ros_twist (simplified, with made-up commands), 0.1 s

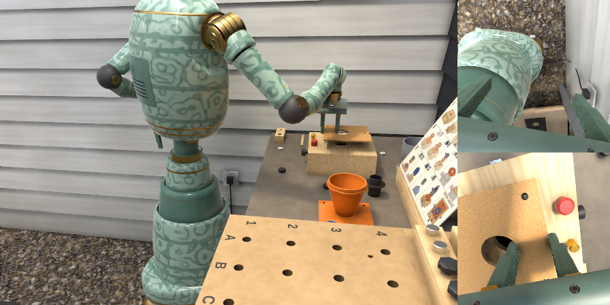R 441 -333 860, 1 2 -100, -70 71 1, 40. L 45 266 728, 6 -10 -99, 91 40 1, 110. Base. Camera -647 -1344 1395, 49 78 -39, 84 -54 -4

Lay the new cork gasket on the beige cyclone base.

right_twist: {linear: {x: -0.002, y: 0.008, z: -0.017}, angular: {x: 0.00, y: 0.00, z: 0.00}}
right_gripper: {position: 0.030}
left_twist: {linear: {x: 0.000, y: 0.000, z: 0.000}, angular: {x: 0.00, y: 0.00, z: 0.00}}
left_gripper: {position: 0.110}
cmd_vel: {linear: {x: 0.000, y: 0.000}, angular: {z: 0.00}}
